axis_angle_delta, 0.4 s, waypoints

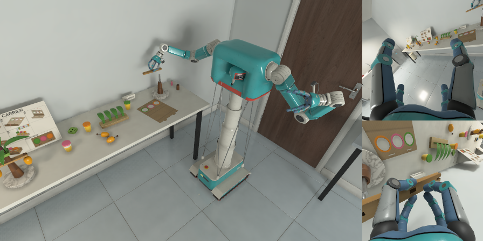R 352 -678 300, 66 1 -75, 53 -71 46, 23, tips 0 -25 122, 11 0 117, 0 12 117, -26 0 122. L 185 468 522, 72 -69 -13, -66 -73 21, 126, tips 0 73 123, 73 0 123, 0 -73 123, -73 0 123. Base. Camera 1252 836 1163, -49 -59 -64, -78 63 2

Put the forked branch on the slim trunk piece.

right position: 0.2 0.0 -0.1; rotation: 0.03 1.00 0.03 0.2; gripper: 0.8; thumb: 0.0 1.0 -0.4; index: 0.0 0.0 0.0; middle: 0.0 0.0 0.0; ring: 1.5 0.0 -0.6
left position: 0.2 0.0 0.0; rotation: -0.01 1.00 0.01 0.2
base: -6.8 0.0 -0.4
